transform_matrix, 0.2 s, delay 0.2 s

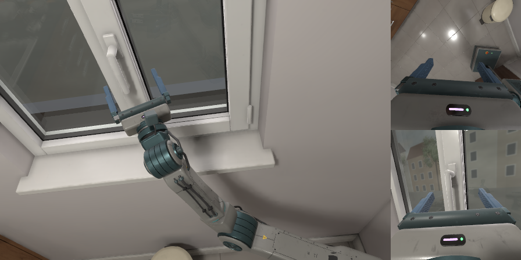R 784 -116 1508, 85 -40 34, -42 -91 0, 110. L 440 620 1239, 0 0 -100, 0 -100 0, 110. Camera 271 132 1969, 49 -39 -78, -74 -66 -13
right matrix: -0.305 -0.422 0.854 0.784 0.140 -0.907 -0.398 -0.116 0.942 -0.002 0.335 1.508; gripper: 0.110
left matrix: 1.000 0.000 -0.002 0.440 0.000 -1.000 -0.001 0.620 -0.002 0.001 -1.000 1.239; gripper: 0.110

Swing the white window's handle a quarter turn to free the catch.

right matrix: -0.272 -0.620 0.736 0.837 0.207 -0.785 -0.584 -0.124 0.940 -0.006 0.342 1.488; gripper: 0.070
left matrix: 1.000 -0.001 -0.001 0.440 -0.001 -1.000 -0.001 0.620 -0.001 0.001 -1.000 1.239
